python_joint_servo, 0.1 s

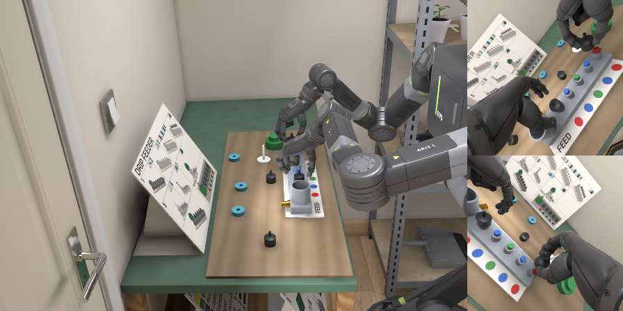R joints 19 29 4 122 36 -98 4, 438 -294 120, 1 0 -100, 98 20 1, 23, tips 15 26 124, 24 64 125, 6 65 125, -10 42 56, -22 41 51. L joints 77 8 -87 100 41 -78 68, 437 -114 109, 0 0 -100, -90 44 0, 53, tips 15 -13 125, 24 -81 125, 6 -81 125, -10 -41 61, -22 -40 55. Torso joints 299. Base. Camera 565 1095 843, 4 -87 -49, -100 -1 -7
right.servo_j([0.327, 0.514, 0.061, 2.136, 0.630, -1.716, 0.078])
right.gripper.move(0.023)
right.move_thumb(0.015, 0.026, 0.124)
right.move_index(0.024, 0.064, 0.125)
right.move_middle(0.006, 0.065, 0.125)
right.move_ring(-0.010, 0.042, 0.056)
right.move_little(-0.022, 0.041, 0.051)
left.servo_j([1.343, 0.143, -1.525, 1.749, 0.720, -1.358, 1.188])
left.gripper.move(0.053)
left.move_thumb(0.015, -0.013, 0.125)
left.move_index(0.024, -0.081, 0.125)
left.move_middle(0.006, -0.081, 0.125)
left.move_ring(-0.010, -0.041, 0.061)
left.move_little(-0.022, -0.040, 0.055)
torso.move(0.299)
base.move(0.000, 0.000, 0.000)

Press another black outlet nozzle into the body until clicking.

right.servo_j([0.316, 0.490, 0.011, 2.182, 0.641, -1.722, 0.066])
right.gripper.move(0.008)
right.move_thumb(0.017, 0.043, 0.119)
right.move_index(0.023, 0.056, 0.123)
right.move_middle(0.006, 0.057, 0.122)
right.move_ring(-0.011, 0.042, 0.057)
right.move_little(-0.021, 0.041, 0.052)
left.servo_j([1.374, 0.276, -1.506, 1.800, 0.769, -1.331, 1.149])
left.gripper.move(0.056)
left.move_thumb(0.015, -0.012, 0.125)
left.move_index(0.024, -0.083, 0.125)
left.move_middle(0.006, -0.082, 0.125)
left.move_ring(-0.010, -0.039, 0.064)
left.move_little(-0.021, -0.040, 0.058)
